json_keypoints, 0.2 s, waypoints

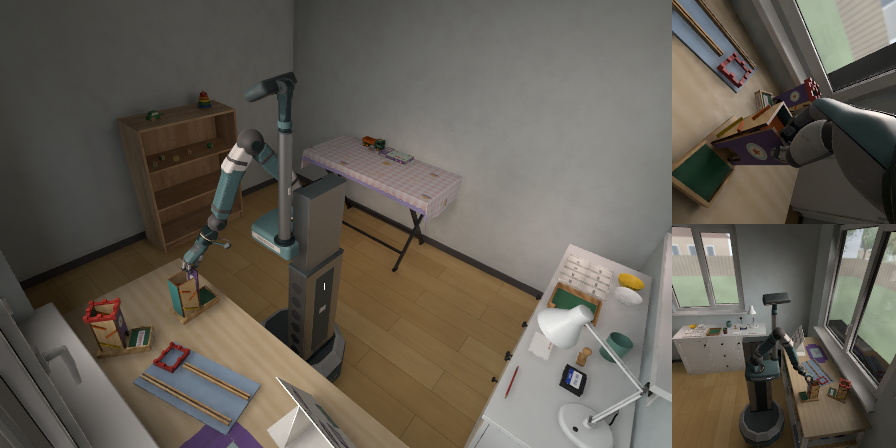R 182 471 212, 27 6 -96, -8 100 4, 1, tips 15 38 124, 21 54 125, 5 53 125. Base. Camera -951 1032 1284, 49 -66 -56, -77 -63 8
{"arm": {"points": [149.3, 464.0, 327.7, 182.8, 461.1, 212.0, 181.1, 481.7, 212.9], "thumb": [15.4, 38.1, 124.5], "index": [20.6, 54.3, 125.0], "middle": [4.7, 53.5, 124.9]}, "base": [0.0, 0.0, 0.000]}

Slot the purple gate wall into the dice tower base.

{"arm": {"points": [145.3, 468.2, 326.0, 178.7, 465.7, 210.3, 177.0, 485.6, 211.2], "thumb": [15.7, 53.2, 119.3], "index": [20.1, 45.4, 121.4], "middle": [4.8, 46.9, 121.4]}, "base": [0.8, 0.0, 0.000]}
